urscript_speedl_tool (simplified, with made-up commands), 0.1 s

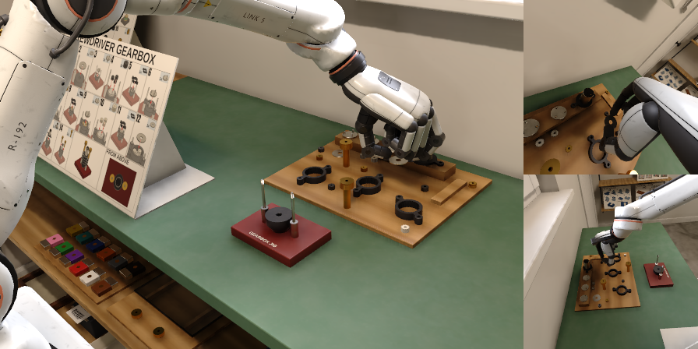R 204 503 915, 3 100 7, 94 -1 -34, 12, tips 25 43 155, 25 90 156, 9 64 89, -15 61 79, -32 60 72. Base. Camera 566, -4 49 87, 100 8 0

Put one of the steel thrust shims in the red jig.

speedl(in_tool([-0.061, -0.069, -0.031, 0.08, 0.03, -0.76]), a=5)
rq_move(255)
set_thumb([0.000, 0.000, 0.000])
set_index([0.000, 0.000, 0.000])
set_middle([0.000, 0.000, 0.000])
set_ring([0.000, 0.000, 0.000])
set_little([0.000, 0.000, 0.000])
set_base([0.000, 0.000, 0.00])
